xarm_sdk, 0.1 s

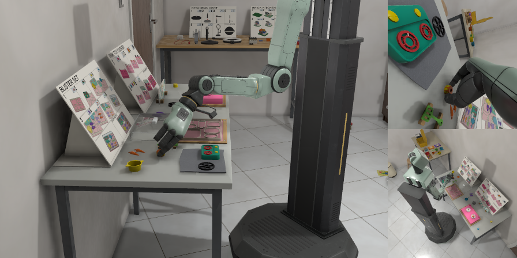R 677 15 22, 47 -38 -80, 63 78 0, 12, tips 20 33 149, 21 76 151, 8 53 89, -13 48 79. Base. Camera 1319 1229 601, -50 -79 -35, -84 54 -1
arm.set_servo_cartesian([676.9, 15.4, 21.9, -179.7, 37.0, 141.3])
arm.set_gripper_position(90)
arm.move_thumb(19.8, 32.9, 148.9)
arm.move_index(20.9, 75.9, 150.5)
arm.move_middle(7.9, 52.6, 89.0)
arm.move_ring(-13.4, 48.5, 79.2)
base.move(0.0, 0.0, 0.0)

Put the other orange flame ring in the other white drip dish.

arm.set_servo_cartesian([677.0, 15.4, 23.8, -179.7, 37.0, 141.3])
arm.set_gripper_position(0)
arm.move_thumb(19.8, 41.8, 146.1)
arm.move_index(21.7, 66.8, 147.7)
arm.move_middle(7.9, 52.5, 85.4)
arm.move_ring(-13.4, 48.4, 75.6)
